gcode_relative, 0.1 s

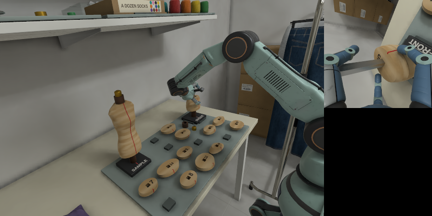R 594 -119 180, 24 -83 -50, 14 54 -83, 93, tips 0 -54 147, 48 28 146, -47 28 146. Base. Camera -63 650 569, 72 -55 -41, -64 -76 -10

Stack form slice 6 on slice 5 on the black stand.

G91 G1 X-7.2 Y12.5 Z5.7 A0.0 B0.0 C0.0 S90.6
M100 (thumb) 0.0 2.1 -0.1
M100 (index) -2.9 -1.5 0.1
M100 (middle) 2.6 -1.9 0.1
